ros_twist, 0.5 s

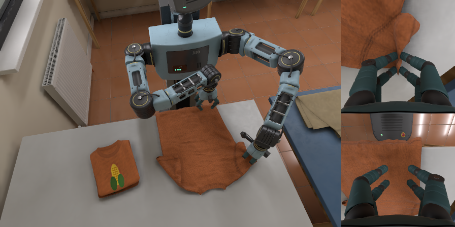R 269 67 898, 0 0 -100, 0 100 0, 40, tips 19 -28 131, 19 28 131, -19 28 131, -19 -28 131. L 547 220 827, 0 0 -100, -54 84 0, 0, tips 19 10 128, 19 -7 127, -19 -8 130, -19 8 129. Base. Camera 829 -141 1753, -53 2 -84, 14 99 -6

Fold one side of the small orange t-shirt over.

right_twist: {linear: {x: -0.012, y: 0.040, z: -0.017}, angular: {x: 0.00, y: 0.00, z: 0.00}}
right_gripper: {position: 0.040}
right_thumb: {thumb_x: 0.000, thumb_y: 0.000, thumb_z: 0.000}
right_index: {index_x: 0.000, index_y: 0.000, index_z: 0.000}
right_middle: {middle_x: 0.000, middle_y: 0.000, middle_z: 0.000}
right_ring: {ring_x: 0.000, ring_y: 0.000, ring_z: 0.000}
left_twist: {linear: {x: 0.019, y: 0.015, z: -0.006}, angular: {x: 0.00, y: 0.01, z: -0.21}}
left_gripper: {position: 0.000}
left_thumb: {thumb_x: 0.000, thumb_y: 0.000, thumb_z: 0.000}
left_index: {index_x: 0.000, index_y: 0.000, index_z: 0.000}
left_middle: {middle_x: 0.000, middle_y: 0.000, middle_z: 0.000}
left_ring: {ring_x: 0.000, ring_y: 0.000, ring_z: 0.000}
cmd_vel: {linear: {x: 0.000, y: 0.000}, angular: {z: 0.000}}
